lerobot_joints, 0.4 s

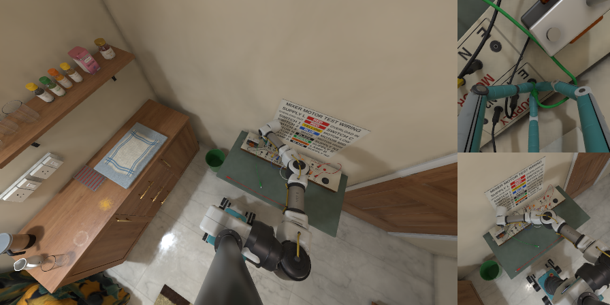R joints 75 -1 -104 47 81 -64 34, 722 33 829, 14 0 -99, 93 33 13, 5, tips 0 -7 197, 7 5 199, -10 5 199. Torso joints 455. Base. Camera 32 25 1958, 37 20 -91, 46 -89 0
{"j1.pos": 75.1, "j2.pos": -1.1, "j3.pos": -104.4, "j4.pos": 47.2, "j5.pos": 81.2, "j6.pos": -64.3, "j7.pos": 33.7, "grip.pos": 3, "thumb_x.pos": 0.0, "thumb_y.pos": -7.1, "thumb_z.pos": 197.2, "index_x.pos": 6.8, "index_y.pos": 5.1, "index_z.pos": 198.7, "middle_x.pos": -9.6, "middle_y.pos": 5.5, "middle_z.pos": 198.6, "t1.pos": 455.1, "forward.pos": 0.0, "left.pos": 0.0, "turn_left.pos": 0.0}

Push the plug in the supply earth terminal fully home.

{"j1.pos": 73.4, "j2.pos": -2.4, "j3.pos": -104.5, "j4.pos": 44.1, "j5.pos": 81.1, "j6.pos": -63.4, "j7.pos": 32.2, "grip.pos": 13, "thumb_x.pos": 0.0, "thumb_y.pos": 11.7, "thumb_z.pos": 189.8, "index_x.pos": -19.6, "index_y.pos": -11.6, "index_z.pos": 184.8, "middle_x.pos": 16.9, "middle_y.pos": -10.3, "middle_z.pos": 185.8, "t1.pos": 454.7, "forward.pos": 0.0, "left.pos": 0.0, "turn_left.pos": 0.0}
